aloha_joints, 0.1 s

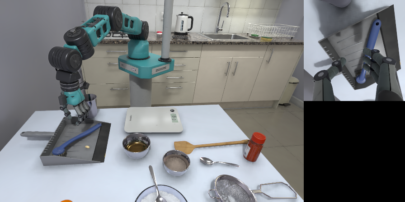R joints -30 71 45 6 62 -96, 615 314 79, 5 -3 -100, -50 87 -5, 34, tips 0 -25 122, 19 24 123, 0 24 123, -19 24 123. Camera 793 888 465, -63 -60 -50, -71 71 3
[-0.516, 1.244, 0.783, 0.113, 1.084, -1.676, 0.32, 0.000, -0.025, 0.122, 0.019, 0.024, 0.123, 0.000, 0.024, 0.123, -0.019, 0.024, 0.123]

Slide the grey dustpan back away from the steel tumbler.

[-0.485, 1.264, 0.726, 0.167, 1.123, -1.916, 0.32, 0.000, -0.025, 0.122, 0.019, 0.024, 0.123, 0.000, 0.025, 0.123, -0.019, 0.024, 0.123]
